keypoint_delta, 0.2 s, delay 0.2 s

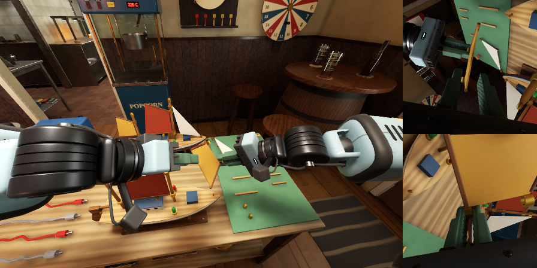R 60 332 282, -76 57 31, -53 -82 22, 10. L -31 252 214, 64 58 50, -76 57 31, 24. Base. Head -8 39. Camera 585, 0 63 77, 100 0 0

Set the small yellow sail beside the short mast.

R501500500498496501502503499 L505503503 B500500500 E500500
